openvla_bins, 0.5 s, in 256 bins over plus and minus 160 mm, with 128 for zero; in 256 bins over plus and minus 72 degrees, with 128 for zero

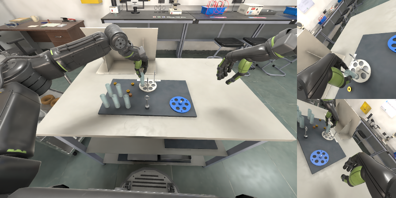R 294 -78 399, 0 66 75, -47 -66 59, 16, tips 15 31 124, 22 62 125, 4 62 125, -13 62 121, -28 65 109. L -35 -135 556, 0 67 74, -63 57 -52, 9, tips 15 -30 124, 15 -64 125, 7 -45 63, -10 -43 56, -22 -42 51. Base. Head 2 48. Camera 1274, 0 -67 -74

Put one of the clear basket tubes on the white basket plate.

128 128 128 128 128 128 43 128 128 128 128 128 128 128 128 128 128 128 128 128 128 128 128 129 130 128 128 128 0 128 128 128 128 128 128 128 128 128 128 128 128 128 128 128 128 128 128 128 128
